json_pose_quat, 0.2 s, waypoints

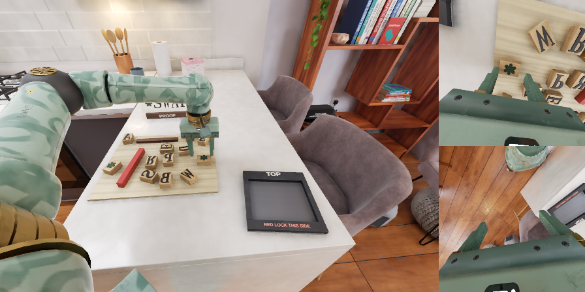R 341 -231 254, 0 0 -100, 0 100 0, 110. L 484 339 51, -1 0 -100, -59 81 0, 54. Base. Head 34 39. Camera 154 48 433, 64 43 -63, 56 -83 0
{"right": {"position": [0.341, -0.231, 0.254], "rotation": [0.000, 0.000, -1.000, 0.000], "gripper": 0.110}, "left": {"position": [0.484, 0.339, 0.051], "rotation": [0.004, 0.312, -0.950, -0.001], "gripper": 0.054}, "base": [0.000, 0.000, 0.000], "head": [0.589, 0.686]}

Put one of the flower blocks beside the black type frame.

{"left": {"position": [0.484, 0.337, 0.045]}}
